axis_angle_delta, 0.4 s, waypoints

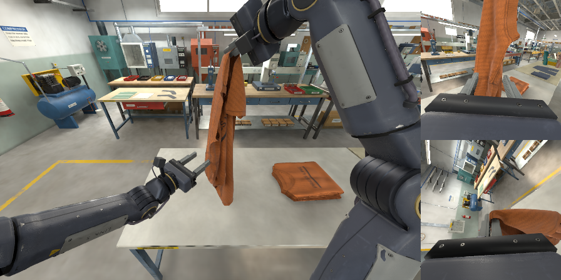R 523 -54 1583, 80 46 -38, -4 -60 -80, 3. L 444 37 1255, 76 -65 0, -65 -76 0, 56. Base. Head 0 35. Camera 60 0 1610, 82 0 -58, 0 -100 0

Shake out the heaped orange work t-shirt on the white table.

right position: 0.0 0.0 0.0; rotation: 0.02 -0.98 0.21 0.1; gripper: 0.0
left position: -0.1 -1.7 -0.6; rotation: 0.00 0.01 1.00 7.5; gripper: 5.9
base: 0.0 0.0 0.0
